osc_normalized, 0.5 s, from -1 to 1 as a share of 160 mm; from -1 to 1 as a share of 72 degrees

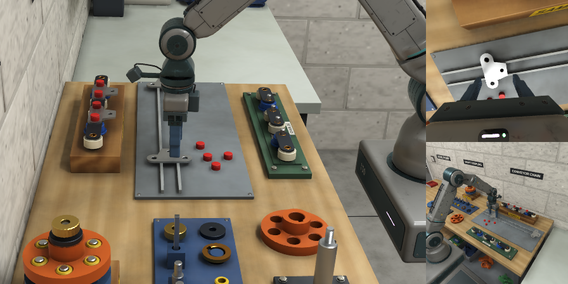R 582 -55 41, -1 0 -100, -10 -100 0, 70. Base. Camera 643 1260 698, -9 -89 -44, -100 8 5

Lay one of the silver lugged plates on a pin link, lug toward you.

[0.079, 0.007, -0.020, 0.000, 0.004, 0.061, -0.27, 0.000, 0.000, 0.000]
